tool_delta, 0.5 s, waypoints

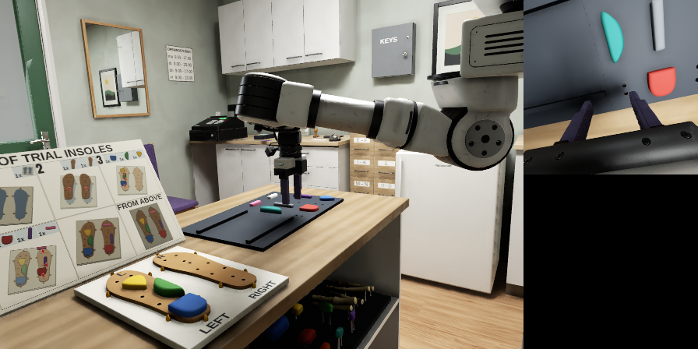R 75 255 1022, 0 100 -1, 57 1 82, 59. Base. Camera 327, -1 18 98, 100 5 0

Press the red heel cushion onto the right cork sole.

R493593516499500499500 B500500500
